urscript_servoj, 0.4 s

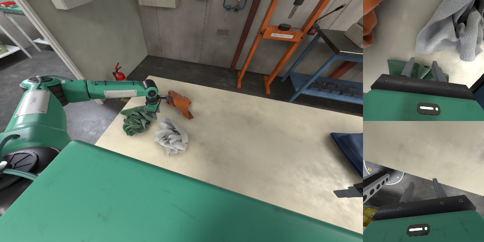R joints 70 105 -81 131 87 -79 -2, 328 -499 1021, 1 0 -100, 48 -88 0, 50. L joints 72 57 -95 104 76 -73 -35, 540 318 879, 0 0 -100, -99 -11 0, 47. Torso joints 710. Base. Head 17 54. Camera 123 21 1491, 55 17 -82, 30 -95 0
servoj([1.2301, 1.8390, -1.4179, 2.2838, 1.5212, -1.3703, -0.0392]) # right
rq_move(140) # right
servoj([1.2629, 0.9953, -1.6524, 1.8121, 1.3227, -1.2816, -0.6036]) # left
rq_move(145) # left
set_torso([0.710])
set_base([0.000, 0.000, 0.0000])
set_head([0.3018, 0.9510])

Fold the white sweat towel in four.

servoj([1.2302, 1.8404, -1.4182, 2.2847, 1.5215, -1.3697, -0.0398]) # right
servoj([1.2444, 0.9416, -1.6588, 1.7699, 1.3076, -1.2667, -0.6386]) # left
set_base([0.000, 0.000, 0.0001])
